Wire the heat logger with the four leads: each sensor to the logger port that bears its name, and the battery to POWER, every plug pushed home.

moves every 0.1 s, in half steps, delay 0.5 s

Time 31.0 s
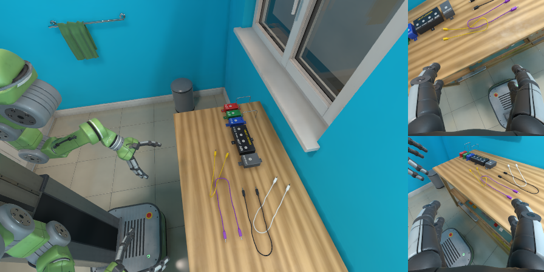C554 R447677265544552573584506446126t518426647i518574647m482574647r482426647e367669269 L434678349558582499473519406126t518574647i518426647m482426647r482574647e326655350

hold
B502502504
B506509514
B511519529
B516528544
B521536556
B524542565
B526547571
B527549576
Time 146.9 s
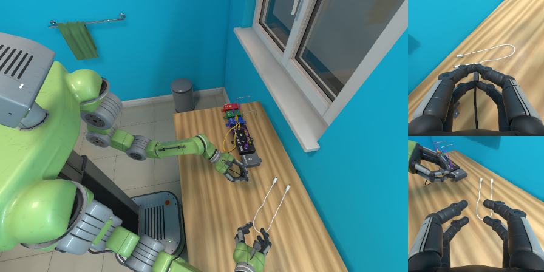C554 R539688279539554575589500454027t518478647i518521646m482522647r482478647e447677262 L536697339576556467441540430000t518505646i518496646m482492644r482509644e415685370

L461498635541526496500
L457498632541526496500
L451498632541528496500
L447500631543528497500
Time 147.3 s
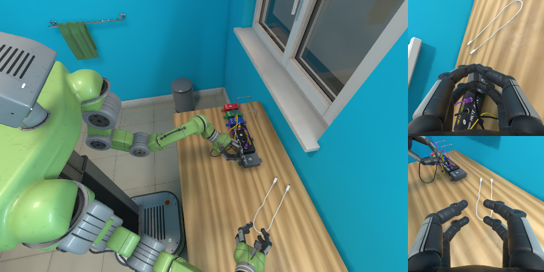C554 R539689279539554575589500454027t518478647i518521646m482522647r482478647e447677262 L534694362574562473433563462000t518505646i518496646m482492644r482509644e416684374

Re500498500 L442500626546532499500e508502535
L436502622550536499500
L433500617554542500500
L432500609558546502500
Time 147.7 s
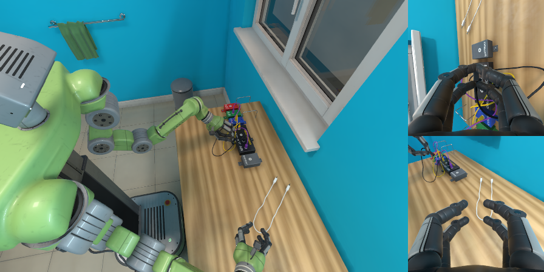C554 R539689279539554575589500454027t518478647i518521646m482522647r482478647e447677262 L527693389571566478431572496000t518505646i518496646m482492644r482509644e416683379

L444502605560548505500
L470506607558550504500
L506506613554548506500
L542508617548542507500
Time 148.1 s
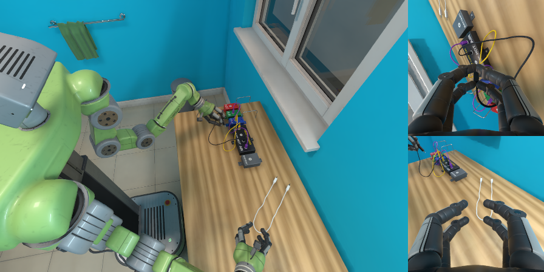C554 R539689279539554575589500454027t518478647i518521646m482522647r482478647e447677262 L515693415568571484436569533000t518505646i518496646m482492644r482509644e417683385

L570512612542536507500
L587516602538532506500
L593526587532526505500
L591540568528522505500
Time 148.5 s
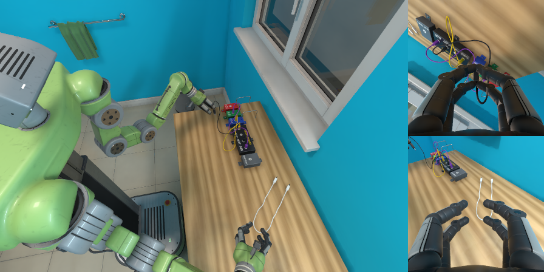C554 R539689279539554575589500454027t518478647i518521646m482522647r482478647e447677262 L502694441563578493457542580000t518505646i518496646m482492644r482509644e419682394

L576546544520516502500
L552540522512508499500
L527526507
L510512501504498498500
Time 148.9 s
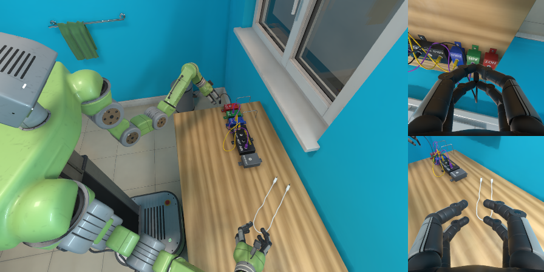C554 R539689279539554574589500454027t518478647i518521646m482522647r482478647e447677262 L514697464557582499481515597000t518505646i518496646m482492644r482509644e432675411

hold
L498498498
hold
L498504498502500496500
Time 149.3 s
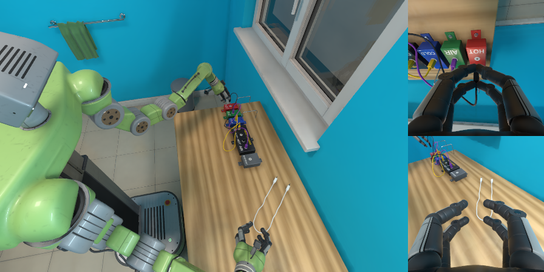C554 R539689279539554574589500454027t518478647i518521646m482522647r482478647e446677262 L529705475554584502493503600000t518505646i518496646m482492644r482509644e444669419

L498516496503500490500
L496522496501500490500
L496518498501500494500
L496512498
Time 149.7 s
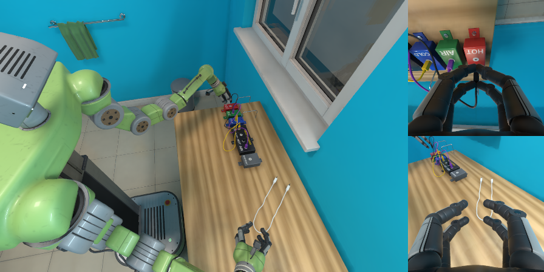C554 R539689279539554574589500454027t518478647i518521646m482522647r482478647e446677262 L531708476555584503493500600000t518505646i518496646m482492644r482509644e444669418

L498508498
L498506498
L498504498
L498506498
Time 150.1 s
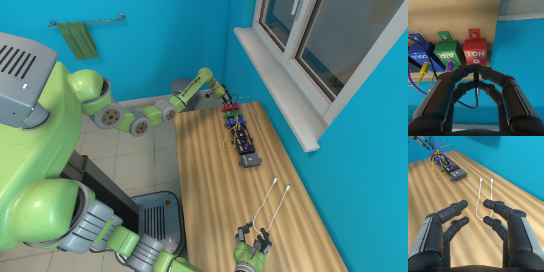C554 R539689279539554574589500454027t518478647i518521646m482522647r482478647e447677262 L531711475558581505493500600000t518505646i518496646m482492644r482509644e442673417

L498506500
L498510498
L498518498
L500522498
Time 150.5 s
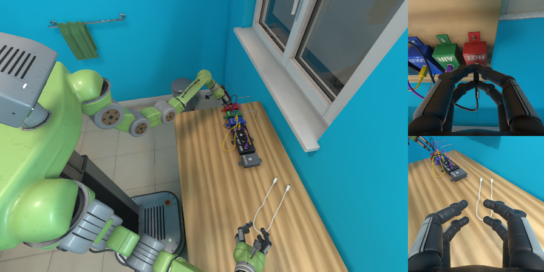C554 R539689279539554574589500454027t518478647i518521646m482522647r482478647e447677262 L531713475559581505493499600000t518505646i518496646m482492644r482509644e441674416

L500524498
L498524498
L494524497
L496510498
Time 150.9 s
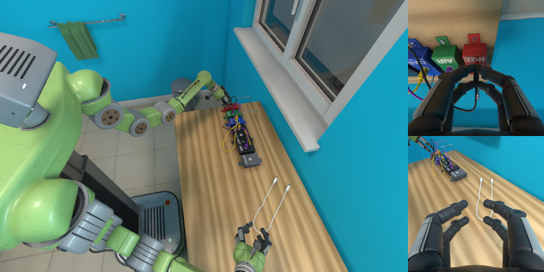C554 R539689279539554574589500454027t518478647i518521646m482522647r482478647e447677262 L531714475559580505493499600000t518505646i518496646m482493644r482509644e441675416

L498500498
L498494498
hold
L498494498
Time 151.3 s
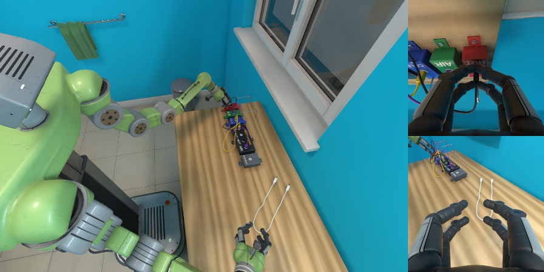C554 R539688279539554575589500454027t518478647i518521646m482522647r482478647e447677262 L531716475560580505493499600000t518505646i518496646m482493644r482509644e441676416

hold
hold
R514496485500506500500 Lt500474482i500539470m500533476r500466477
R532494469498512500500 L494492499t500485491i500523485m500521489r500478489
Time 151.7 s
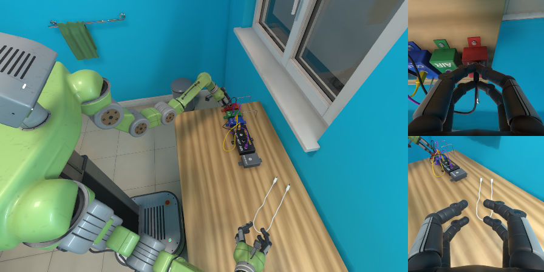C554 R539689279539554574589500454027t518478647i518521646m482522647r482478647e447677262 L531716475559580505493499600000t518505646i518496646m482493644r482509644e441675416

R554492452498526500500 L476478497t500505499i500497498m500498500r500501500
R567492439498538500500 L454456495498498498500t500517501i500482500m500486502r500513502
R574490434500546498500 L439428491487488495500i500483501m500482503r500516503
R574490434502548496500 L437410487473474493500m500487502r500512502
R571490435503546494500 L448410476457462491500
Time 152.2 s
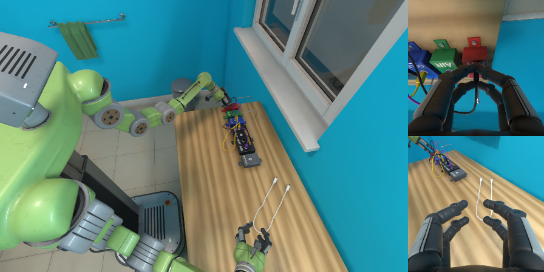C554 R540688278540554574588500452027t518478647i518521646m482522647r482478647e447677261 L531716475559581505493499600000t518505646i518496646m482493644r482509644e441675416

R567492441505538492500 L462428462445456492500m500499500
R551494455503526492500 L474452445438454493500
R532496469503516494500 L481470434438454495500
R514496483 L488482428436456497500
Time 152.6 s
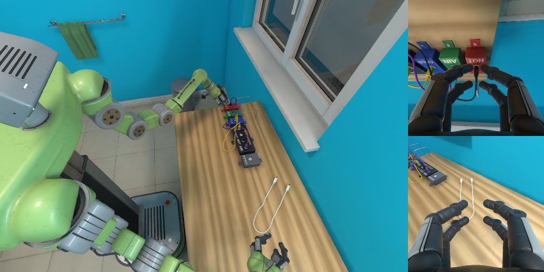C554 R554687267555555563575500434028t518478647i518522646m482522647r482478647e452676259 L524708474560580505489502599019t518519646i518484646m482483646r482517646e436677415

R503498492500504500500 L490486428436458501500
L493490433433458505500
L495494437433460507500
L497496439433462509500e488498481
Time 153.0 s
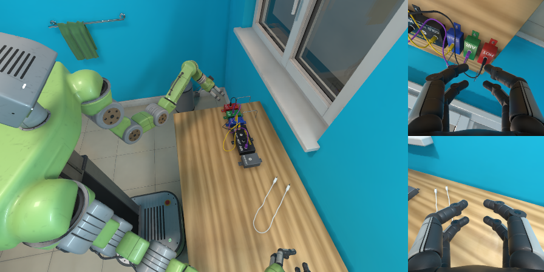C554 R568685256571551548556500417028t518478647i518522646m482522647r482478647e456675256 L516693466566575497462536585027t518522647i518479646m482478646r482522646e431675412

L499494439432462513500e494500483
Re500500500 L498494441434464517500e494494485
L498496443434466519500
L498498445433468521500
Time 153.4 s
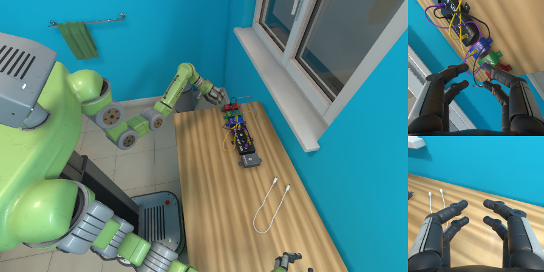C554 R570685253573550546553500415028t518478647i518522646m482522647r482478647e457675256 L514689452569571486441566546027t518522647i518479646m482478646r482522646e426675405

L500498446435468523500
L500498444437470527500
L499502439436472529500
L499504437438474529500
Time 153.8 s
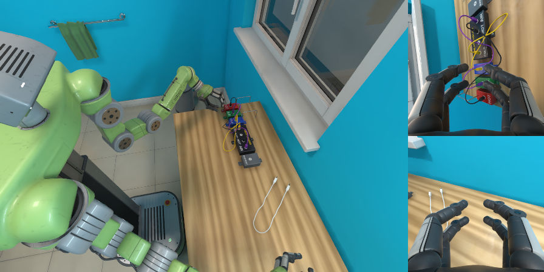C554 R570685254573550546553500415028t518478647i518522646m482522647r482478647e457675256 L514688439570566473430571494027t518522647i518479646m482478646r482522646e424674401

L499504437444478530500
L498504447457486523500
L496504461474492515500
L496502479487496507500
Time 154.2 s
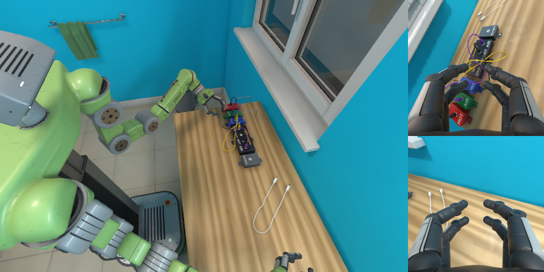C554 R570685254573550546553500415028t518478647i518522646m482522647r482478647e457675256 L515688427567561459427545448027t518522647i518479646m482478646r482522646e423672398

hold
L498498500
L498500500500500500500
B500500501
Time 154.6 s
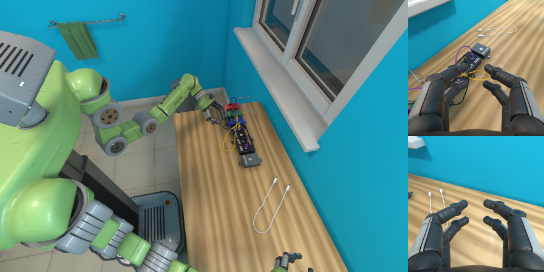C554 R570685253573550546553500415028t518478647i518522646m482522647r482478647e457675256 L515688414563556446432506427027t518522647i518479646m482478646r482522646e422670395

B501503510
B501509526
R498498504 B502516544
B502520557
B503523564
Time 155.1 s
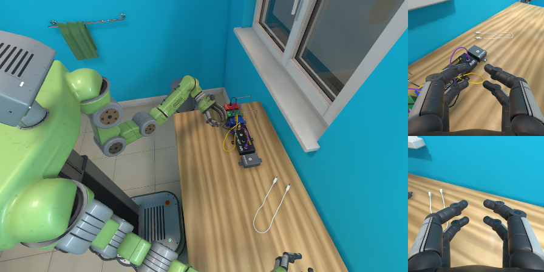C554 R570685253573550546553500415028t518478647i518522646m482522647r482478647e457675256 L515689412563554444434500425027t518522647i518479646m482478646r482522646e421670393

B502523566
L498496498 B502522561
B502517550
B502511533
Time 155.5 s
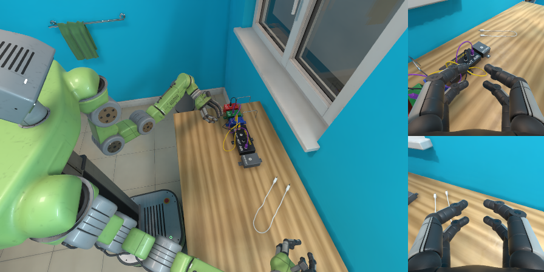C554 R574686268570550551559501419028t518478647i518522646m482522647r482478647e461675264 L508689422566555449439500421027t518522647i518479646m482478646r482522646e416670399

B501505516
hold
hold
hold
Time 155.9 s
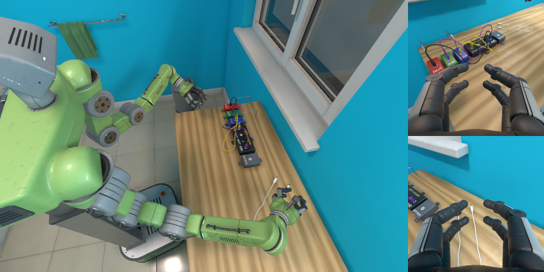C554 R579685314559551563573500431028t518478647i518522646m482522647r482478647e469675288 L486689453575554462454500411027t518522647i518479646m482478646r482522646e400670412

hold
hold
hold
R498498500
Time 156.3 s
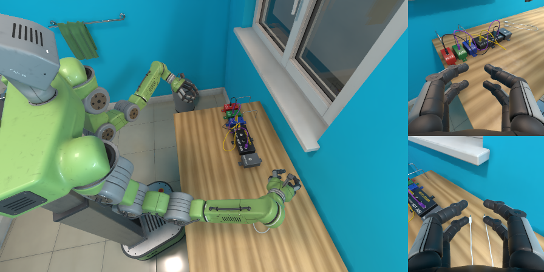C554 R579685328556550566577500436028t518478647i518522646m482522647r482478647e471675296 L477689462577554466460500408027t518522647i518479646m482478646r482522646e394670415

hold
hold
hold
R507518495
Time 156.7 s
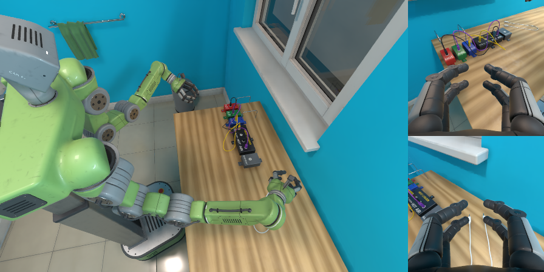C554 R579685328556550566577500436028t518478647i518522646m482522647r482478647e471675295 L478689461577555466460500408027t518522647i518479646m482478646r482522646e395670415

R517544490
R528572483
R536590482
R535598492
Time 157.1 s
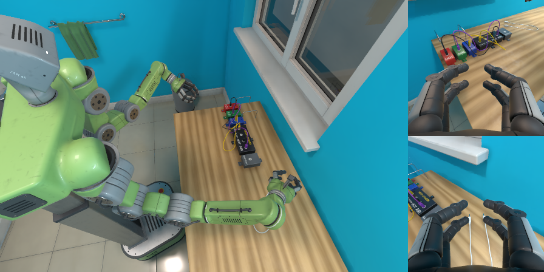C554 R579685328556550566577500436028t518478647i518522646m482522647r482478647e471675295 L478689461577555466460500408027t518522647i518479646m482478646r482522646e395670415

R530594503500500498500
R519570508
R511544507
R504518504
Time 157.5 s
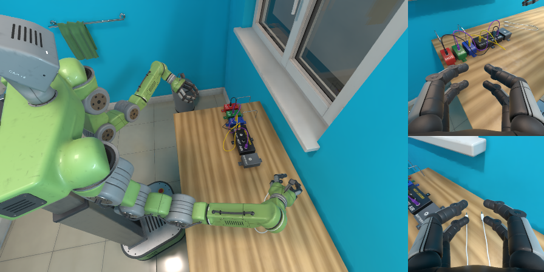C554 R583693326555550566577500436028t518478647i518522646m482522647r482478647e473676295 L478689461577555466460500408027t518522647i518479646m482478646r482522646e395670415

hold
hold
hold
R505508507500502500500
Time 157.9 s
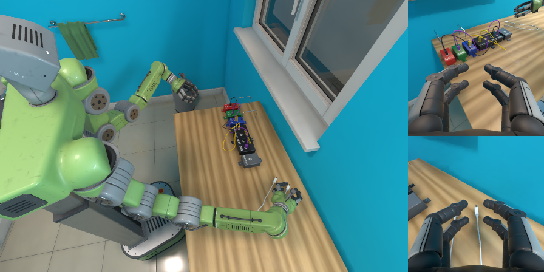C554 R589712326555550567577500436028t518478647i518522646m482522647r482478647e478678294 L478689461577555466460500408027t518522647i518479646m482478646r482522646e395670415

R511520513500504500500
R516528520500508500500
R516532522500510500500
R514532520500510500500
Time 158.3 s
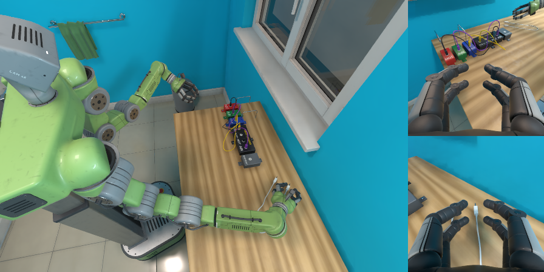C554 R590715327555550567577500436028t518478647i518522646m482522647r482478647e479679294 L478689461577555466460500408027t518522647i518479646m482478646r482522646e395670415

R509530513t500503500i500498500m500497500r500503500
R503522508t500504499i500496499m500495499r500505499
R502512504t500514495i500481493m500480493r500520493
Rt500502500i500497500m500498500r500502500
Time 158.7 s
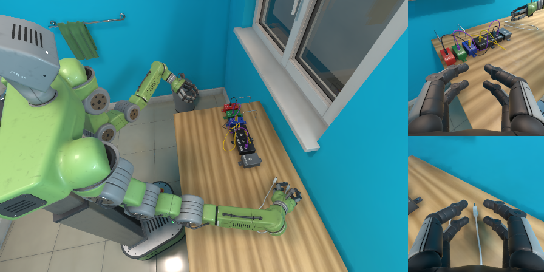C554 R592719329557550565575500434028t518478647i518522646m482522647r482478647e480679296 L478689461577555466460500408027t518522647i518479646m482478646r482522646e395670415

Rt500509497i500488496m500487496r500512496
Rt500495503i500507504m500508504r500492504
Rt500498502i500503503m500504503r500496503
Rt500500502i500501503m500506503r500494503
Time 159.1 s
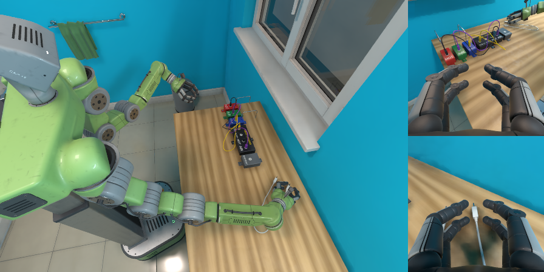C554 R595725332560550563572500431024t518480647i518520646m482520646r482480646e481680297 L478689461577555466460500408027t518522647i518479646m482478646r482522646e395670415

Rt500504500m500503501
Rt500505500i500495500
Rt500505500i500495500
Rt500504500i500495500
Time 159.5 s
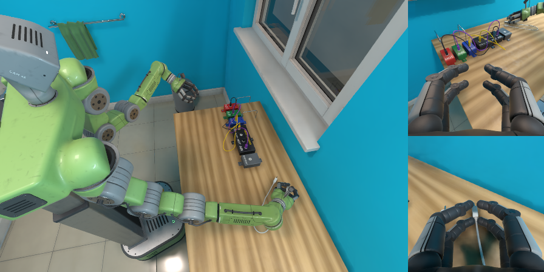C554 R595726332560550563572500431005t518488644i518509644m482510644r482490644e482680298 L478689461577555466460500408027t518522647i518479646m482478646r482522646e395670415

Rt500505500i500495500
Rt500503499i500495498m500495499r500505499
Rt500513493i500481489m500480491r500520491
Rt500517491i500475485m500474488r500526488
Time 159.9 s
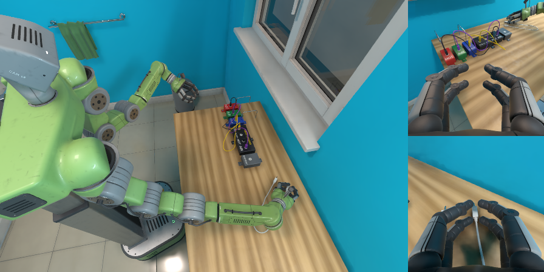C554 R595725332560550563572500431006t518489646i518511647m482514646r482486646e482679298 L478689461577555466460500408027t518522647i518479646m482478646r482522646e395670415

Rt500509496i500485493m500489496r500512496
R498500500t500518489i500473483m500476487r500524486
Rt500529481i500460469m500463474r500538473
Rt500530479i500459467m500462471r500539471
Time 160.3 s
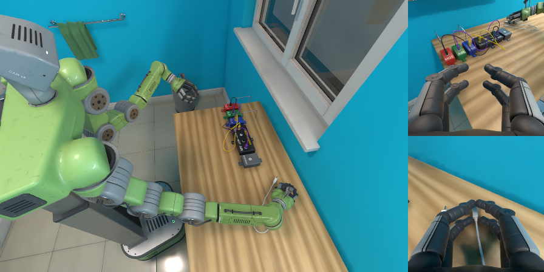C554 R595725332560550563572500431000t518493647i518507647m482514646r482486646e482679298 L478689461577555466460500408027t518522647i518479646m482478646r482522646e395670415

Rt500529480m500462472
R498498500
R498496500
R500492500
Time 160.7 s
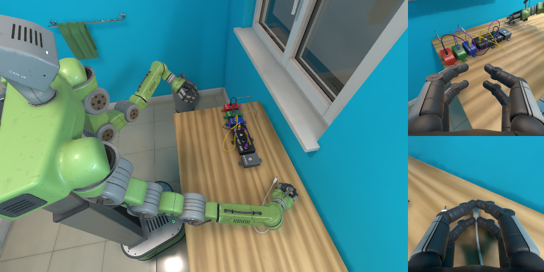C554 R595725332560550563572500431000t518495646i518505646m482508645r482492645e482680298 L478689461577555466460500408027t518522647i518479646m482478646r482522646e395670415

R498472502498500498500
R496446504494498495500
R482428518478490483500
R470424533457480471500
R461434544443472466500
R461446544439470465500
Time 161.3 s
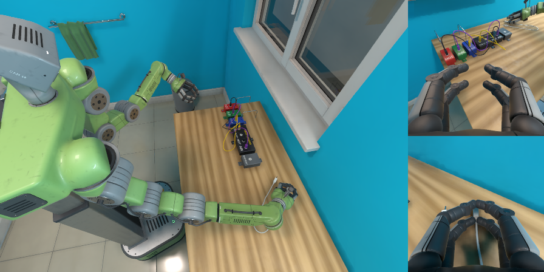C554 R595725332560550562572500431000t518496645i518505646m482508645r482492645e482679298 L478689461577555466460500408027t518522647i518479646m482478646r482522646e395670415

R461460544439468467500
R461470542441466469500
R459476540441464473500
R457482540440464475500
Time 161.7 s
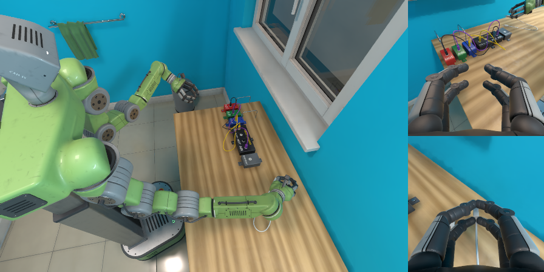C554 R592713336562553559576482437000t518496645i518505646m482508645r482492645e476680300 L478689461577555466460500408027t518522647i518479646m482478646r482522646e395670415

R458484538438462477500
R458488536440462479500
R458492534440462481500
R458494534439460485500
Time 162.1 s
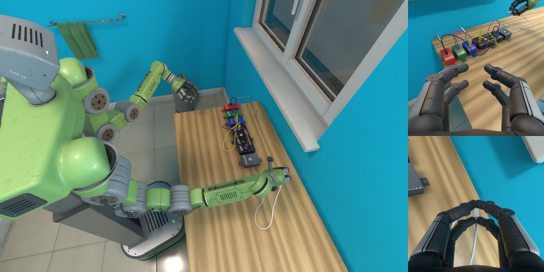C554 R583704345564561547576439477000t518496645i518505646m482508645r482492645e469681305 L478689461577555466460500408027t518522647i518479646m482478646r482522646e395670415

R456496533441458488500
R456496531441458490500
R454498531440458493500
R454496531440456495500
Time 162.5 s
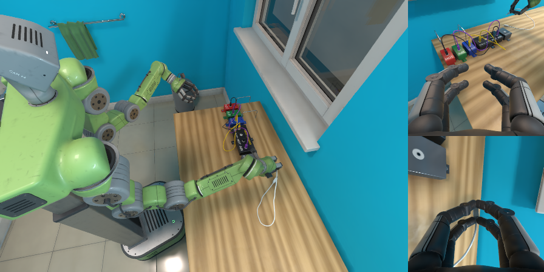C554 R574701353564569535564427526000t518496645i518505646m482508645r482492645e464682310 L478689461577555466460500408027t518522647i518479646m482478646r482522646e395670415

R452498535442454500500
R452500537441454502500
R453508541445456504500
R455520545451458505500
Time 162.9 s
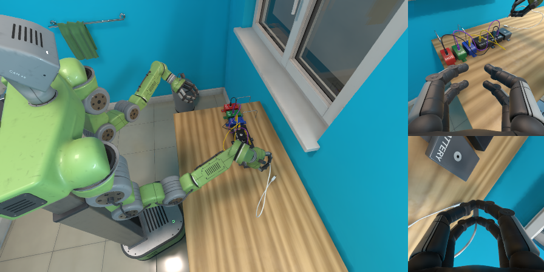C554 R566701358562574525545440567000t518496645i518505646m482508645r482492645e461682315 L478689461577555466460500408027t518522647i518479646m482478646r482522646e395670415

R466528538467472504500
R479530528486488502500
R492520515496496502500
R498508504
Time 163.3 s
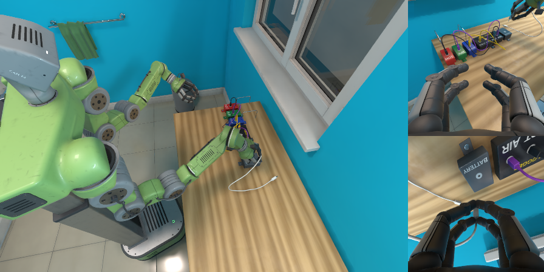C554 R555701366558581509513480597000t518496645i518505646m482508645r482492645e459680321 L478689462577555466460500408027t518522647i518479646m482478646r482522646e395670415

hold
hold
hold
hold
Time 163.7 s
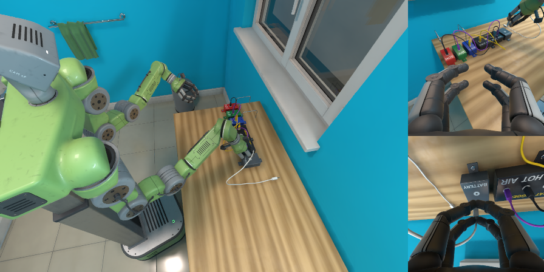C554 R549707373555583502496500600000t518496645i518505646m482508645r482492645e458680326 L478689462577555466460500408027t518522647i518479646m482478646r482522646e395670415

hold
R500498496
hold
hold
